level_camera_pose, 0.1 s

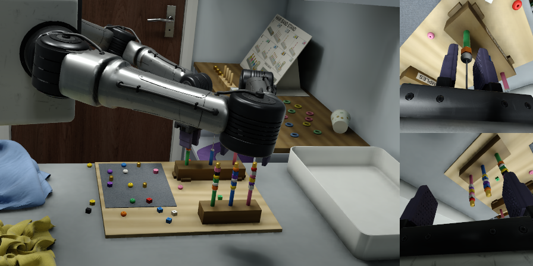R 176 584 1272, 0 100 0, -93 0 37, 94. L 46 702 1572, 0 100 0, 60 0 80, 25. Base. Camera 831, 4 39 92, 99 -11 0
R544646568500600500407500537094 L512676643500600500560500580025 B500500500

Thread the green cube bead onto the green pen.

L512673643500600500560500580030
